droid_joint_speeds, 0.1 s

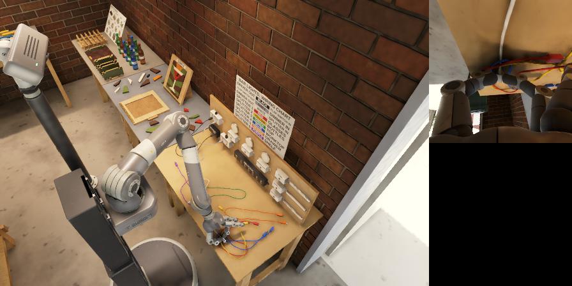R joints -31 86 -40 127 -12 -34 49, 397 -236 857, 16 -48 -86, 99 9 13, 8, tips 0 -18 159, 30 125 157, 0 13 161, -30 125 157. Torso joints 987. Base. Camera 19 -713 2280, 38 56 -74, 83 -56 0

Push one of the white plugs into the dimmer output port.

[0.00, 0.00, 0.00, 0.00, 0.00, 0.00, 0.00, 1.00, 0.000, 0.000, 0.000, 0.000, -0.016, 0.006, 0.000, -0.069, -0.017, 0.000, -0.017, 0.012, 0.000, 0.000, 0.000, 0.00]
